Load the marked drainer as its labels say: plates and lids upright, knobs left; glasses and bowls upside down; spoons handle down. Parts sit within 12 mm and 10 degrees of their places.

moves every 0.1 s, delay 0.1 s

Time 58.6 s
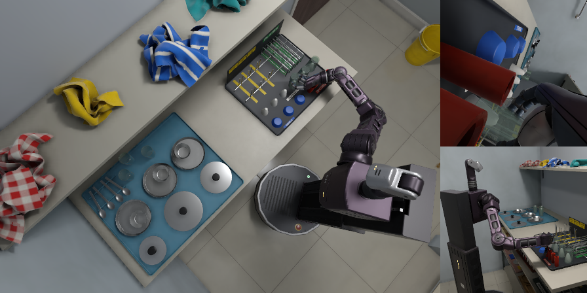C578 R600807401427542553441500419041t512512604i520566605m504566605r491536547l482535543e676782340

R497507501
hold
R498504501499500499500
hold
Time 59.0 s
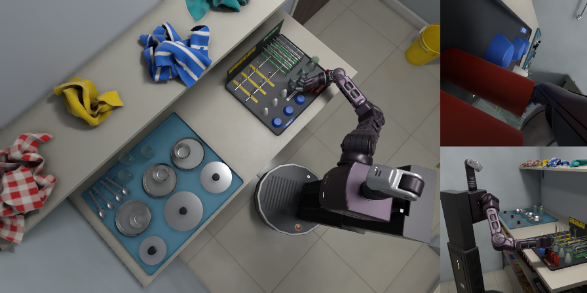C578 R600810401426541553441500419041t511512604i520566605m504566605r491536547l482535543e675783340

hold
R498503501500500499500t502506500i500497500m501497500
Rt501500500i501500500m500499500
Rt500498500i500502500m500502500
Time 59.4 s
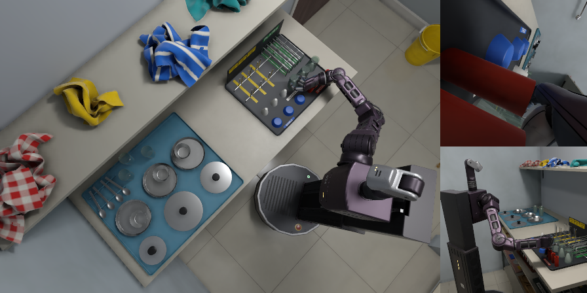C578 R600810401426542553442500419041t510512604i520566605m504566605r491536547l482535543e675783340

Rt501496500i500504500m500504500
Rt502491500i500510500m500511500r500500501l500500501
Rt502490500i500511500m501510500r500499504l500499503
Rt502494500i500506500m501506500r500499503
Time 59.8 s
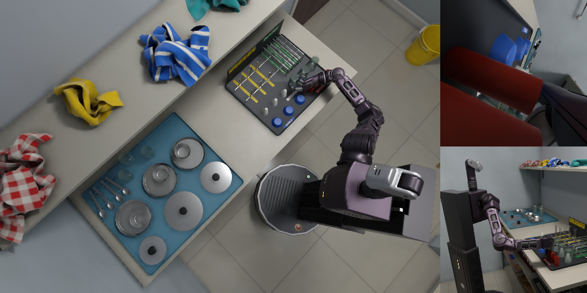C578 R600811402426542553442500419051t511508604i520571605m504571605r491536547l482535543e675783340

Rr500498505l501499504
Rr500500503l500500503
Rr500501503
R502495497r500500502
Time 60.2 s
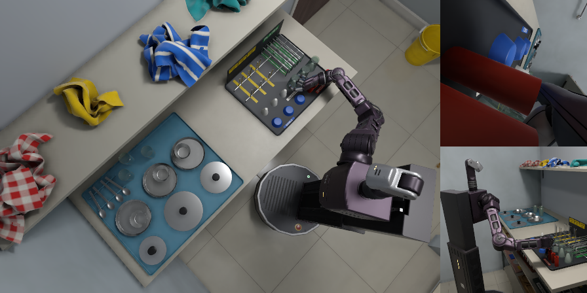C578 R600811402426542553442500419063t512501604i520577605m505577605r491534552l482533547e675783340

R507487493r500500503l500500501
R513475489r500499501
R517464486r500499501
R512458485498501501500
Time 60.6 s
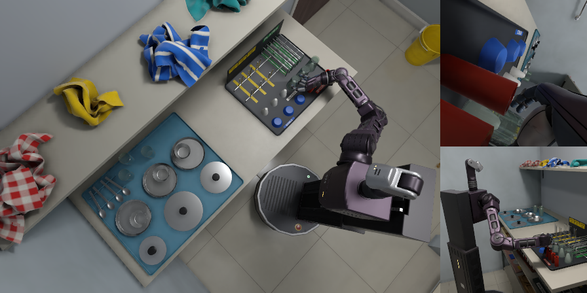C578 R602806400427543553442500419063t513501604i520577605m505577605r491534555l481534549e678781338

R500459487494503503500
R485467491489505506500
R472479495485506508500
R466488497484507508500
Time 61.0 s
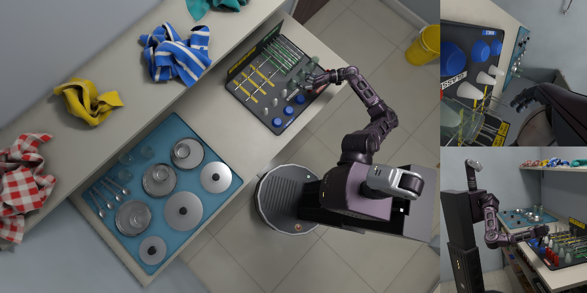C578 R604790395427544553439492422063t513501604i520577605m505577605r492534555l481534549e685776336

R464492498483507508500
R465493497482507508500
R465492497482507507500e486505511
R466493497483507506500e487503512
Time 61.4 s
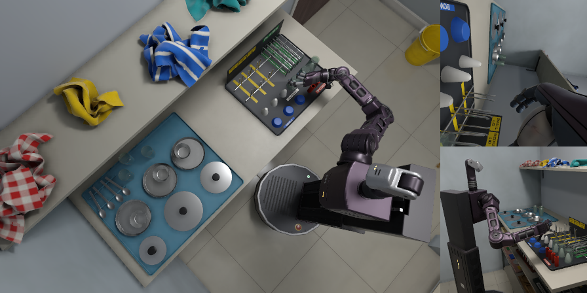C578 R590787394427548548434467433063t513501604i520577605m505577605r492534555l481534549e680777341

R466493497483507506500
R467494497482507506500
R468494497482507506500
R468494497482507505500
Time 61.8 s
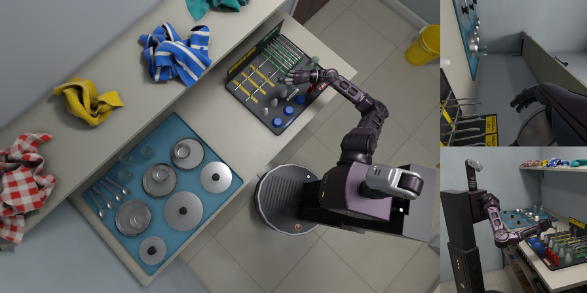C578 R577784393427554543431447450063t513501604i520577605m505577605r492534555l481534549e675777346

R468494497481506505500
R468495497481506504500
R468496497481506504500
R469496497481506504500
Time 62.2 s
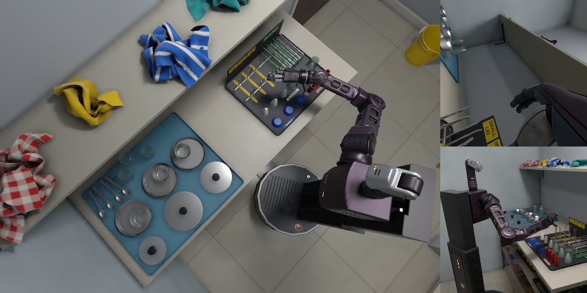C578 R564782392427559534432432473063t513501604i520577605m505577605r492534555l481534549e670772354

R469497497481505503500
R469498496481505503500
R469498496481505503500
R469498496481505502500
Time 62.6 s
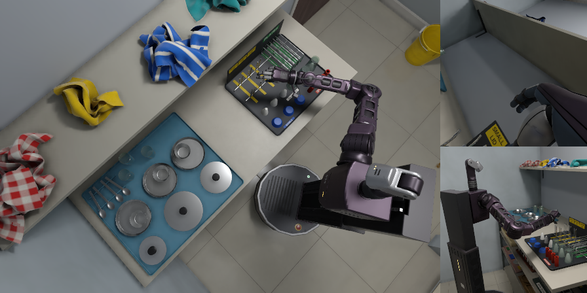C578 R552781390427564523434425497063t513501604i520577605m505577605r492534555l481534549e663766362

R470498496481505502500
R470499495481505502500
R470500495480504501500
R469500494480504501500
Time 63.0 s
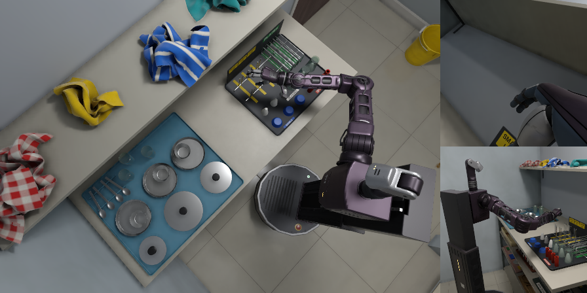C578 R540781389426566511437426522063t513501604i520577605m505577605r492534555l481534549e652760369

R470501495481504500500
R470502494481504500500
R470502493480503500500
R470502492480503500500
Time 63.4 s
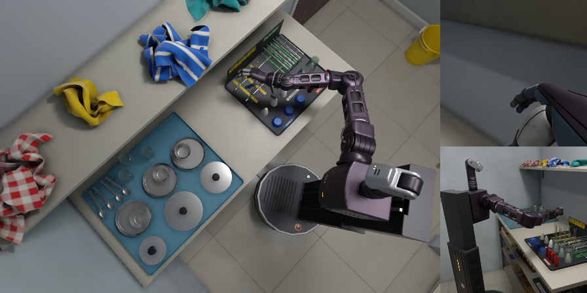C578 R528782387426567496439435545063t513501604i520577605m505577605r492534555l481534549e640758372

R470502492480503499500
R470502492480503499500
R469503491480503499500
R470504490480503498500
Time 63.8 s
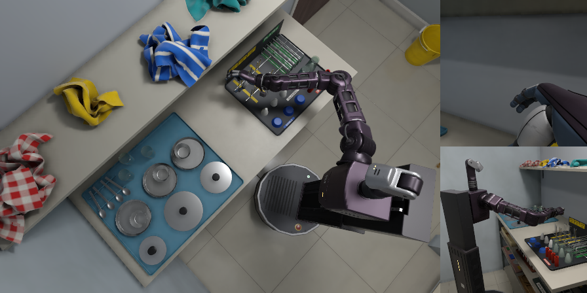C578 R516783384426564481441451564063t513501604i520577605m505577605r492534555l481534549e628758373

R470504490481503498500
R471504491480503498500
R471504490480503497500
R472504490481503497500e469491495
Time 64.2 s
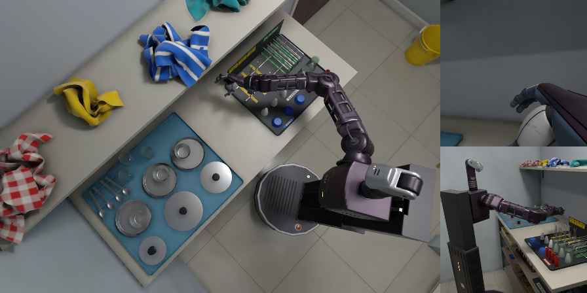C578 R505785380426560469443469576063t513501604i520577605m505577605r492534555l481534549e616759371

R474504490483503497500
R479503492486502498500
R485503494489501498500
R492501496494501499500
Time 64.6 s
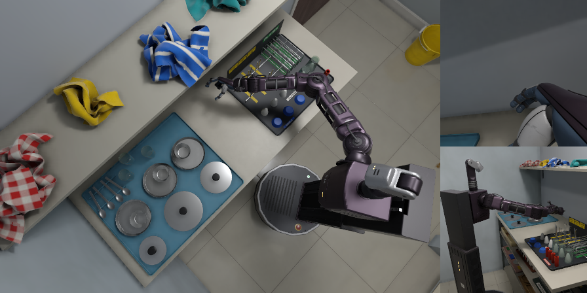C578 R493787376427552455445494583063t513501604i520577605m505577605r492534555l481534549e604756369

hold
R500499498
R501499499500500500500
hold
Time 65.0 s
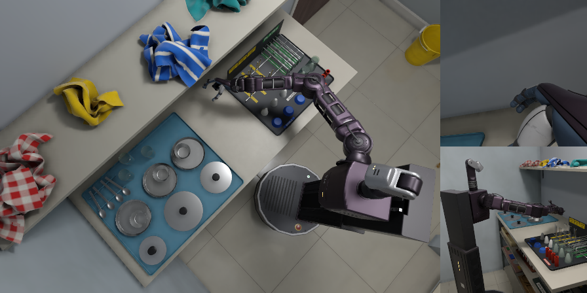C578 R491787375427550453446500584063t513501604i520577605m505577605r492534555l481534549e601755368

hold
hold
B504505502
B513514506
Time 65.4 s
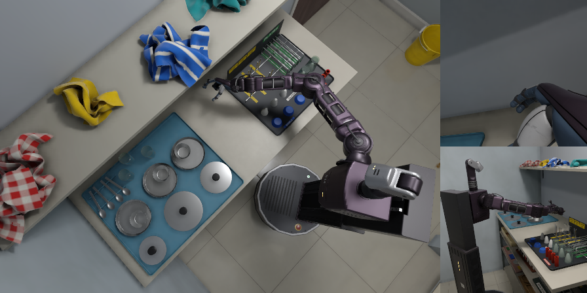C578 R491787375427550453446500584063t513501604i520577605m505577605r492534555l481534549e601755368

B522525511
R495501495 B529534515
B535541518
B539545519
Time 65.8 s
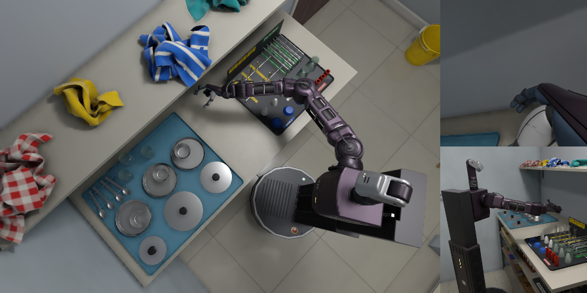C578 R477787364429550451443500582063t513501604i520577605m505577605r492534555l481534549e587755360

B540546520
B540546520
B536542518
B531536516
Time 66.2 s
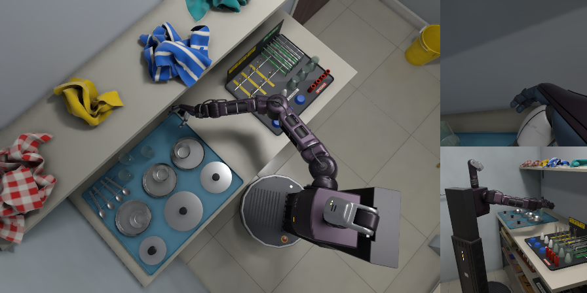C578 R448787338432550447438500579063t513501604i520577605m505577605r492534555l481534549e559755341

B526530513
B519521509
B509510505
hold
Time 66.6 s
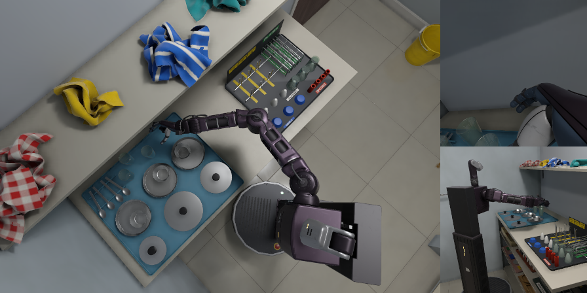C578 R431787322434550444435500576063t513501604i520577605m505577605r492534555l481534549e541755329

hold
hold
hold
hold
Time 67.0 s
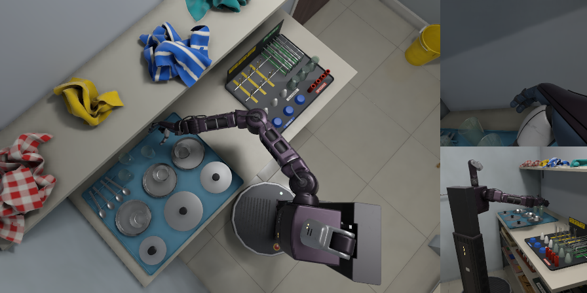C578 R430787321434550444435500576063t513501604i520577605m505577605r492534555l481534549e540755328

hold
hold
R501500499
R500507498
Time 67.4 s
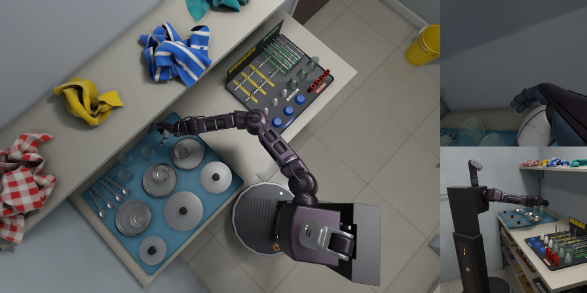C578 R429787320434550444435500576063t513501604i520577605m505577605r492534555l481534549e540755328

R499515496
R498522496500499500500
R497524496
R497521497
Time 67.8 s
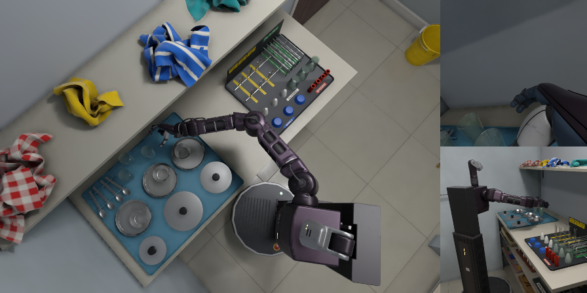C578 R429791320434550444435500576063t513501604i520577605m505577605r492534555l481534549e538758326

R499516497
R500508498
hold
hold
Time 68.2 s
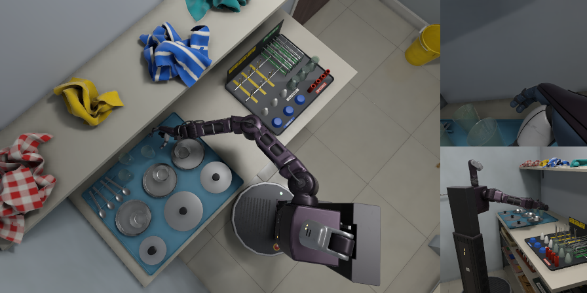C578 R428799319435550443434500575063t513501604i520577605m505577605r492534555l481534549e536761324

hold
hold
hold
R502499499
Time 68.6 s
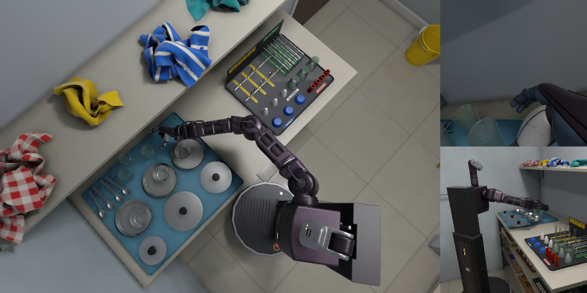C578 R428799319435550443434500575063t513501604i520577605m505577605r492534555l481534549e536761324

hold
R502499498
hold
hold
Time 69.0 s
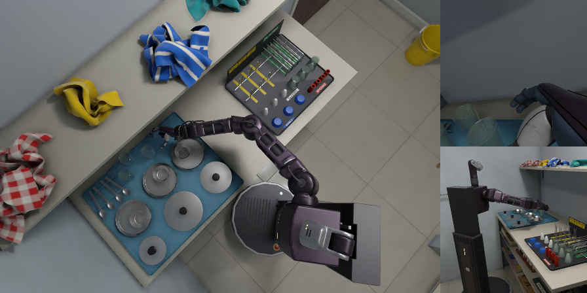C578 R428799319435550443434500575063t513501604i520577605m505577605r492534555l481534549e537761324

hold
R497508495500500501500
R492518492
R487527488
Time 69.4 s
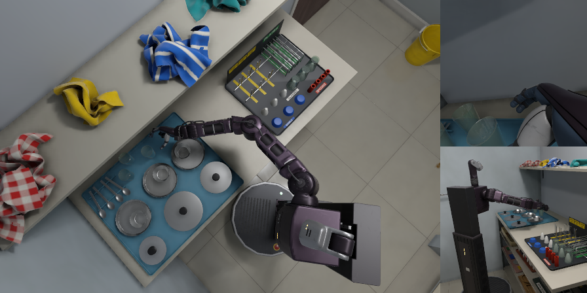C578 R428800318435550443434500575063t513501604i520577605m505577605r492534555l481534549e536762323

R484530486
R483528484500500500500
R483521484
R485514486
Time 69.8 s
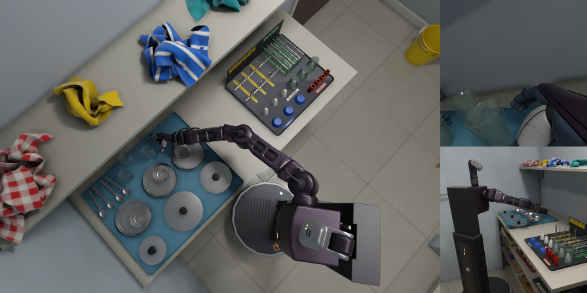C578 R422811314435550443434500575063t513501604i520577605m505577605r492534555l481534549e527765313

R488509488
R493504492
hold
hold
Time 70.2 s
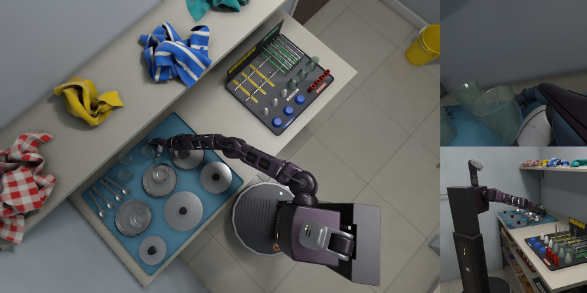C578 R417817309435550443434500575063t513501604i520577605m505577605r492534555l481534549e518766303

hold
R501499499
Rt500507500i500495500m500495500l501499501
hold
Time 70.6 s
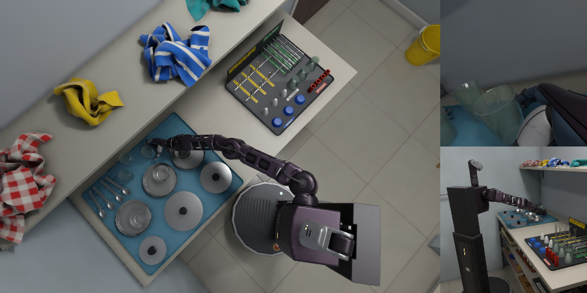C578 R416817309435550443434500575063t513501604i520577605m505577605r492534555l481534549e518766302

Ri500495500m500495500
Rt500505500i500495500m500495500
Rt500505500i500495500m500495500
Rt500505500i500495500m500495500
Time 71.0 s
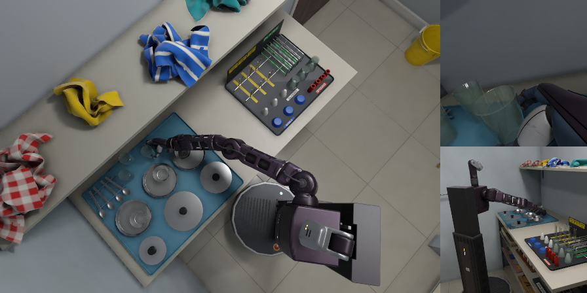C578 R416817309435550443434500575050t513508604i520571605m505571605r492533555l482533550e518766302

Rt500504500i500495500m500495500
Rt500499500i500499500m500495500
Rt500502500i500499500m500499500
Rt500508500i500498500m500498500r500500499l500500499
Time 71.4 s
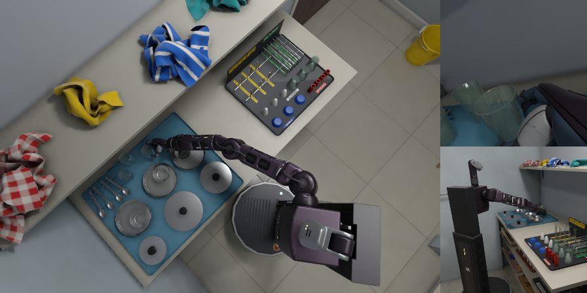C578 R416817309435550443434500575043t513511604i520567605m505566605r492533555l482533550e518766302

Rt501514499i499495500m500497499r500500497l500500498
Rm500496499l501500498
Rt501513498i499492499m500493498l501500498
Rr500500498l501501498
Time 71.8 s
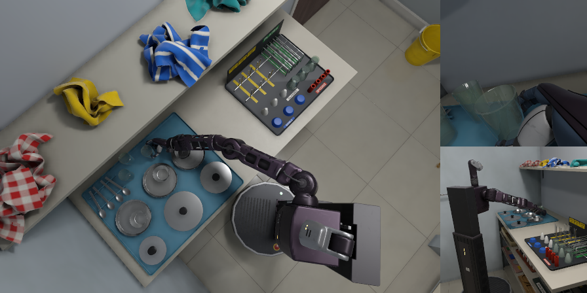C578 R416817309435550443434500575042t513513605i520567606m505567605r492533553l482533548e518766302

Rt500512498r500500498l500500498
Rm500494499r500500498l500500498
hold
Rr500500498l500500498
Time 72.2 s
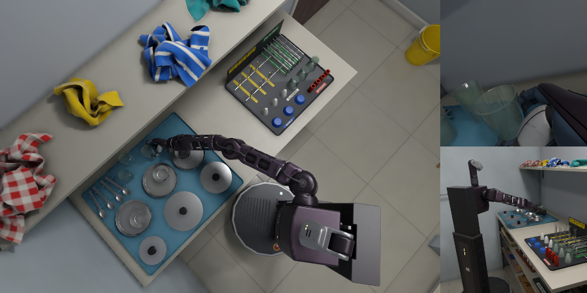C578 R416817309435550443434500575041t513512604i520566605m505566605r492533551l482533546e518766302

R501494499
R501483499
R502469499t501513498r500501498l500501499
R504456499
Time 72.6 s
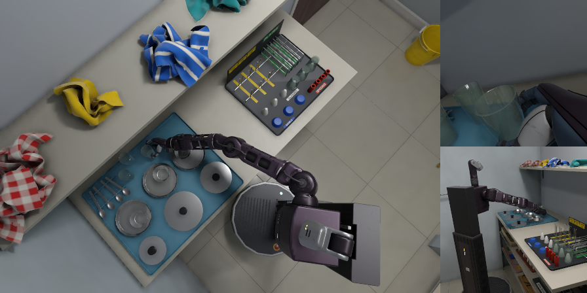C578 R416816309435550443434500575041t512512604i520566605m505566605r492533549l482533544e519764305

R514454501504498503500
R529459507509497506500
R541468513514497508500
R547474515517496509500
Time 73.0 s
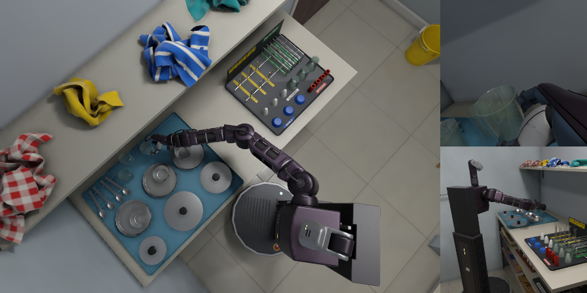C578 R421799310434551445433494574041t512512604i520566605m505566605r492534548l482534543e532766318

R549481515518496509500
R549484514518497508500
R548486514519497507500
R547487514519497507500e548496515
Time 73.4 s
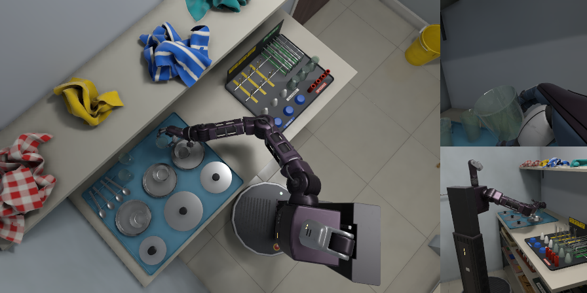C578 R440791318430556456432468567041t512512604i520566605m505566605r492534548l482534543e553770328

R546489514519498506500e547494512
R545490514519499505500t503513498r500501499l500501499e546493509
R544492514520499504500
R543493515520499503500
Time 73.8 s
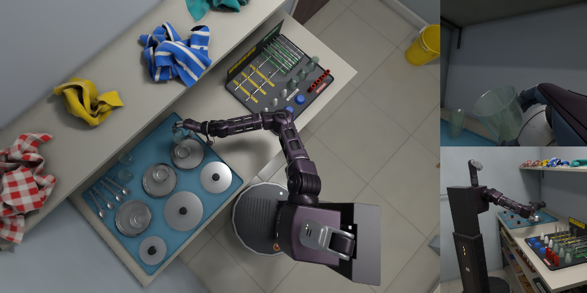C578 R458786325426561471435446553041t512512604i520566605m505566605r492534548l482534543e572768333

R543494516520499502500
R542495517519499501500t501513498r499501500
R543497518520500500500
R543498519520500500500
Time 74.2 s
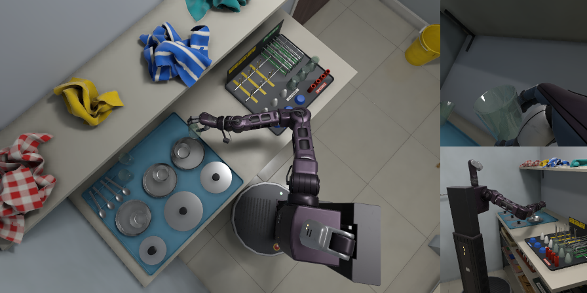C578 R475783333424564488437431535041t514512604i520566605m505566605r492535547l482535543e589765334

R542499520520500499500
R542500520519500498500
R543501521520500497500
R542502522520500497500
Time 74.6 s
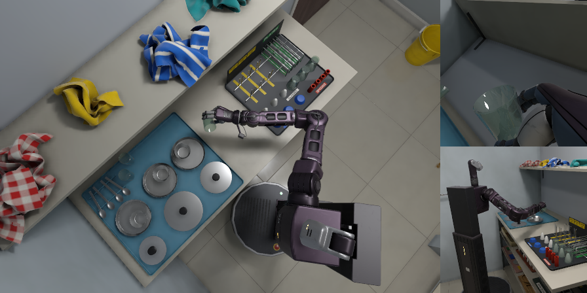C578 R492781341424565507436424514041t514512604i520566605m505566605r491536547l482535543e606764330

R542502523520500497500t499513498i500494499
R542502523519500496500
R542503523519500495500
R542503524519500494500e522510478
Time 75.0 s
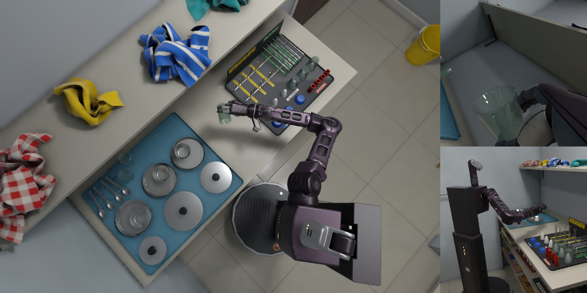C578 R507782350426564522434425495041t513512604i520566605m505566605r491536547l482535543e619765322

R542503525520499494500e517512479
R542504526519499493500e513511481
R542504526519499493500e510509484
R543505527519499492500
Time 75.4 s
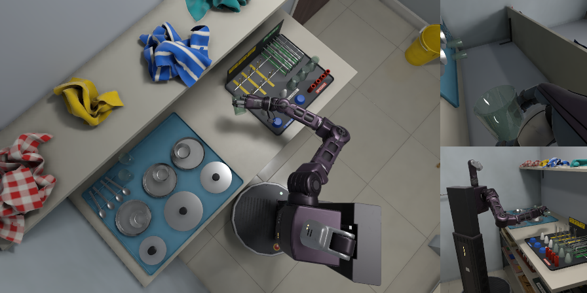C578 R526783362431560541428436473041t512512604i520566605m505566605r491536547l482535543e626769314

R543505528519499492500
R544506529519499491500e501507493
R544506530518499491500e497509496
R545507531517499490500t502513499e496505501
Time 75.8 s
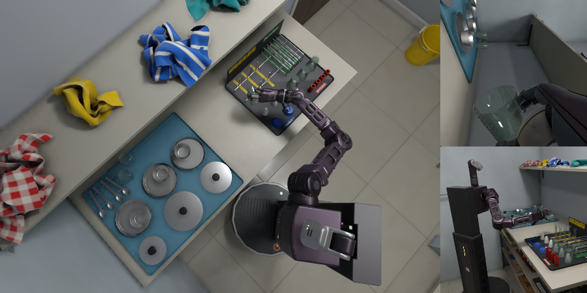C578 R544785374437554555423454457041t512512604i520566605m505566605r491536547l482535543e629772309

R546507532517498489500
R546507532517498489500
R545507531517499489500
R540507529515499489500
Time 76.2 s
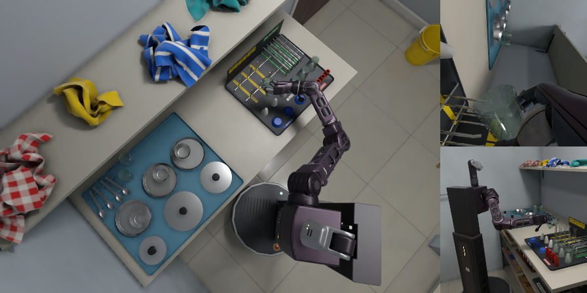C578 R563788388442548566419477446041t514512605i520566605m505566605r491536547l482535543e627772310

R534506525512499491500t500514498
R525503519509499493500
R515502511506500495500
R506500505
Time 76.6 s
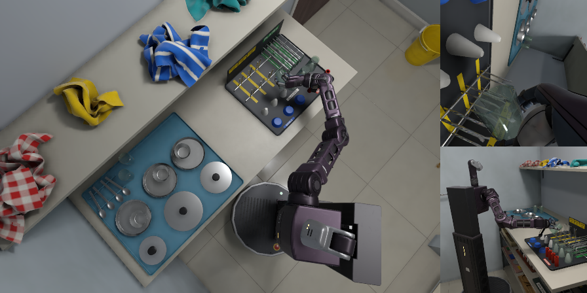C578 R577790398446543572419495442041t514512605i520566605m505566605r491536547l482535543e625768315

hold
hold
hold
hold
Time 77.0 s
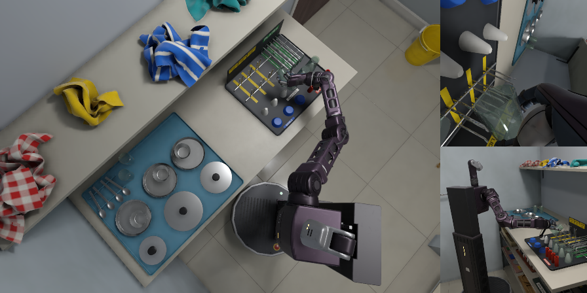C578 R580791400447542574418499442041t514512605i520566605m505566605r491536547l482535543e624767316

hold
R497500499t499513498
hold
hold
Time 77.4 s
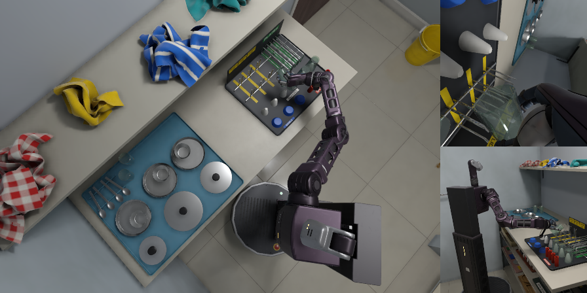C578 R580791400447542574418499442041t514512605i520566605m505566605r491536547l482535543e624767316

hold
R500508497
R501518496500500499500
R503526494
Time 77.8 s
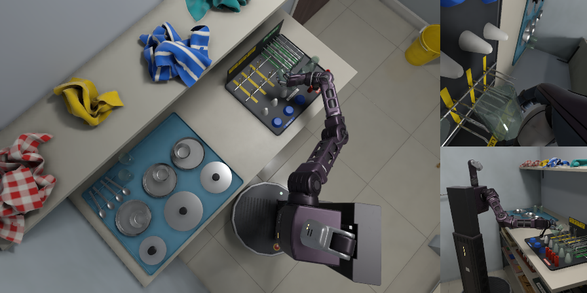C578 R579792400447542574418499442041t513512605i520566605m505566605r491536547l482535543e624768316

R504526491
R508518485
R512509479
R514506478
